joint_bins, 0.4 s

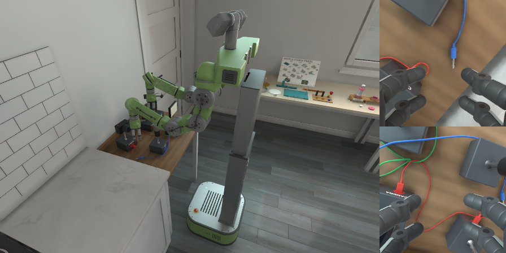R joints -15 24 35 57 114 163 12, 569 -36 247, -7 10 -99, -38 92 12, 47, tips 18 -31 146, 18 31 146, -18 31 146, -18 -32 147. L joints -1 11 38 63 122 144 69, 563 194 183, 1 2 -100, -58 81 1, 39, tips 19 28 147, 18 -27 147, -18 -27 147, -18 28 147. Torso joints 820. Base. Camera -211 1103 1111, 31 -74 -60, -92 -39 0

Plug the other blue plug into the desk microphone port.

128 127 129 128 128 128 128 95 128 128 128 128 128 128 128 128 128 128 128 128 136 126 83 135 176 76 162 80 128 128 128 128 128 128 128 128 128 128 128 128 128 128 128 128
